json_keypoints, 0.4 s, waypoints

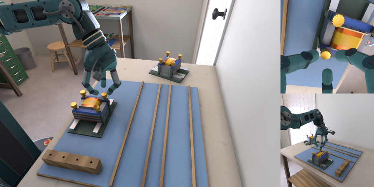R 531 95 122, -14 2 -99, -98 16 14, 31, tips 0 -24 152, 20 12 152, -20 12 152. Base. Camera 771 -285 455, -21 74 -64, 97 26 -3
{"arm": {"points": [547.2, 92.7, 241.2, 555.7, 91.2, 118.8, 506.2, 99.2, 125.8], "thumb": [0.0, -23.9, 152.3], "index": [20.3, 11.7, 152.3], "middle": [-20.3, 11.7, 152.3]}, "base": [0.0, 0.0, 0.000]}

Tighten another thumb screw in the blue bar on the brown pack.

{"arm": {"points": [546.4, 92.1, 237.1, 555.5, 91.2, 114.8, 505.6, 97.4, 121.5], "thumb": [0.0, -24.1, 152.0], "index": [20.6, 12.0, 152.4], "middle": [-20.5, 12.0, 152.4]}, "base": [0.1, 0.0, 0.000]}
